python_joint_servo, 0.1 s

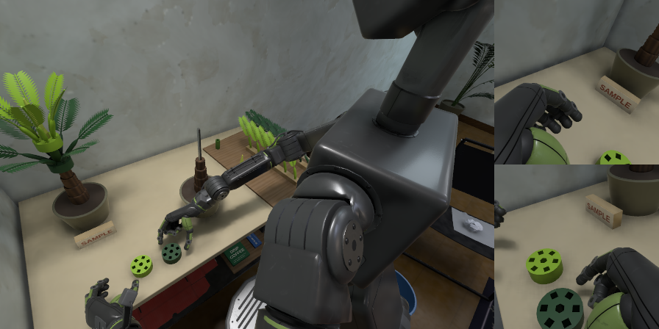R joints 45 6 -86 73 43 -24 60, 405 198 40, -30 57 -76, 89 46 0, 47, tips 15 4 124, 15 89 125, 7 43 74, -10 40 66, -21 39 59. L joints -36 53 2 105 -5 -4 120, 393 375 86, 53 -63 -57, -77 -64 -1, 58, tips 15 -11 124, 21 -83 126, 4 -83 125, -13 -84 122, -28 -85 109. Torso joints 448. Base. Camera 28 416 745, 40 -64 -66, -80 -60 9
right.servo_j([0.780, 0.107, -1.493, 1.268, 0.743, -0.424, 1.044])
right.gripper.move(0.047)
right.move_thumb(0.015, 0.004, 0.124)
right.move_index(0.015, 0.089, 0.125)
right.move_middle(0.007, 0.043, 0.074)
right.move_ring(-0.010, 0.040, 0.066)
right.move_little(-0.021, 0.039, 0.059)
left.servo_j([-0.620, 0.918, 0.041, 1.830, -0.080, -0.078, 2.101])
left.gripper.move(0.058)
left.move_thumb(0.015, -0.011, 0.124)
left.move_index(0.021, -0.083, 0.126)
left.move_middle(0.004, -0.083, 0.125)
left.move_ring(-0.013, -0.084, 0.122)
left.move_little(-0.028, -0.085, 0.109)
torso.move(0.448)
base.move(0.000, 0.000, 0.000)

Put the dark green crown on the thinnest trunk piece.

right.servo_j([0.757, 0.070, -1.495, 1.214, 0.724, -0.403, 1.039])
right.move_index(0.015, 0.090, 0.125)
right.move_middle(0.007, 0.044, 0.074)
right.move_ring(-0.010, 0.041, 0.066)
left.move_thumb(0.015, -0.010, 0.124)
left.move_index(0.022, -0.083, 0.125)
left.move_ring(-0.012, -0.084, 0.121)
